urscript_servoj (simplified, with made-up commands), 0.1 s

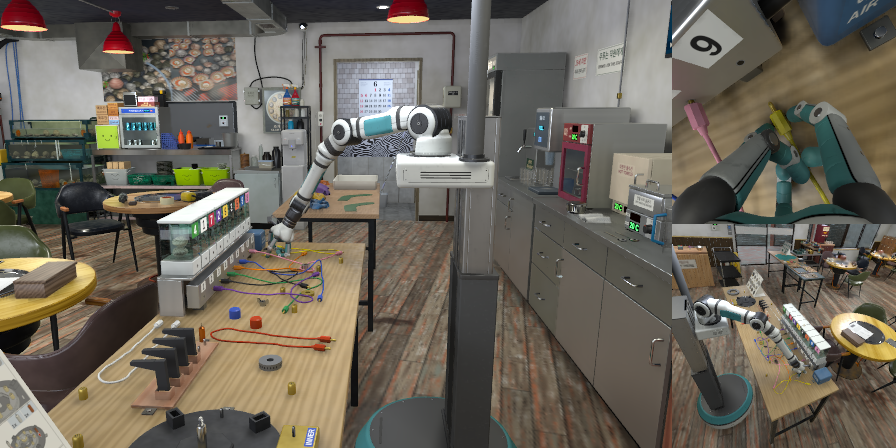R joints 36 89 55 62 23 83, 692 -355 832, 52 6 -86, -85 -9 -52, 39, tips 0 28 100, 19 -6 147, 16 22 108, -16 22 109, -20 -7 147. Torso joints 919. Base. Camera 183 1751 1418, 10 -97 -21, -99 -11 -1
servoj([0.6326, 1.5548, 0.9616, 1.0753, 0.4080, 1.4400])
rq_move(192)
set_thumb([0.000, 0.028, 0.100])
set_index([0.019, -0.006, 0.147])
set_middle([0.016, 0.022, 0.108])
set_ring([-0.016, 0.022, 0.109])
set_little([-0.020, -0.007, 0.147])
set_torso([0.919])
set_base([0.000, 0.000, 0.0000])

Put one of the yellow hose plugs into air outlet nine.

servoj([0.6320, 1.5577, 0.9580, 1.0709, 0.4084, 1.4464])
rq_move(193)
set_thumb([0.000, 0.028, 0.099])
set_index([0.022, -0.006, 0.147])
set_little([-0.018, -0.005, 0.147])
set_base([0.000, 0.000, -0.0003])
